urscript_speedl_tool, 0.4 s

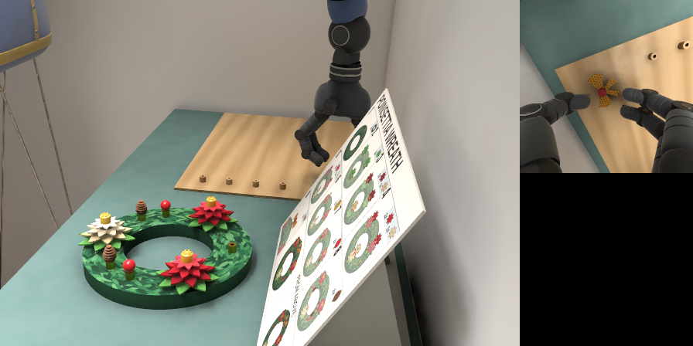R 169 424 1036, 0 100 0, -86 0 52, 46, tips 0 -35 159, 15 33 160, -15 33 160. Base. Camera 476, 1 40 92, 100 -3 0

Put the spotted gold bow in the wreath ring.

speedl(in_tool([-0.001, 0.002, 0.051, 0.00, 0.00, 0.01]), a=5)
rq_move(178)
set_thumb([0.000, 0.000, 0.000])
set_index([0.000, 0.000, 0.000])
set_middle([0.000, 0.000, 0.000])
set_base([0.000, 0.000, 0.000])
